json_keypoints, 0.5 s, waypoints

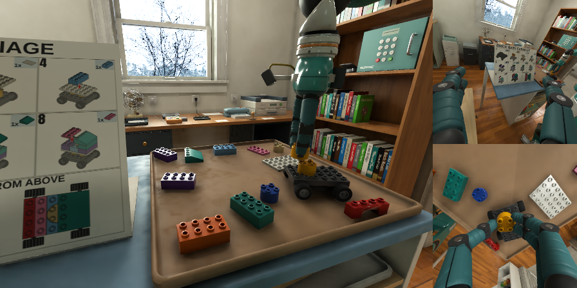R 305 -420 975, 3 1 -100, 41 -91 0, 23, tips 0 -21 145, 12 18 146, -12 19 146. L 421 456 1198, 58 -79 -19, -76 -61 22, 126, tips 0 75 145, 12 -74 147, -12 -74 147. Base. Head -45 17. Camera 174 -66 1081, 67 -68 -29, -71 -70 0
{"right": {"points": [302.1, -420.9, 1094.9, 296.5, -400.5, 974.9, 313.9, -439.4, 975.0], "thumb": [0.0, -21.2, 144.7], "index": [11.5, 18.2, 146.0], "middle": [-11.5, 18.8, 146.2]}, "left": {"points": [351.8, 550.5, 1221.3, 366.0, 410.9, 1214.4, 477.0, 500.2, 1182.2], "thumb": [0.0, 75.2, 145.4], "index": [11.5, -74.1, 146.5], "middle": [-11.5, -74.1, 146.5]}, "base": [0.0, 0.0, 0.000], "head": [-0.791, 0.297]}

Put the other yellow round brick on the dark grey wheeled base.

{"right": {"points": [265.4, -457.6, 1092.8, 259.6, -445.7, 972.7, 277.2, -467.1, 972.9], "thumb": [0.0, -1.2, 136.7], "index": [11.5, 3.2, 141.0], "middle": [-11.5, 2.8, 140.2]}, "left": {"points": [351.7, 550.6, 1221.7, 365.8, 411.0, 1214.7, 476.8, 500.3, 1182.5]}}
